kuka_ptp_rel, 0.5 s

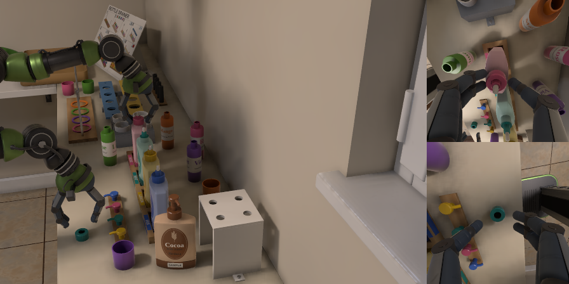R joints -12 -20 105 -14 -48 -157, 390 -173 62, -2 0 -100, -100 8 2, 52, tips 0 -35 145, 12 34 146, -12 34 147. L joints -4 11 91 9 -63 167, 596 172 164, -2 0 -100, 96 -28 -2, 37, tips 0 27 145, 12 -27 147, -12 -27 147. Torso joints 837. Base. Camera 431 -1274 812, 24 86 -45, 96 -27 0

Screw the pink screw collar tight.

R: GRIP(51.9)
L: PTP_REL {A1 -0.03, A2 -0.06, A3 0.06, A4 -0.12, A5 0.03, A6 0.40}
L: GRIP(27.6)
L: SET_thumb({thumb_x 0.0, thumb_y -4.1, thumb_z 0.0})
L: SET_index({index_x 0.0, index_y 4.8, index_z 0.1})
L: SET_middle({middle_x 0.0, middle_y 5.9, middle_z -0.1})
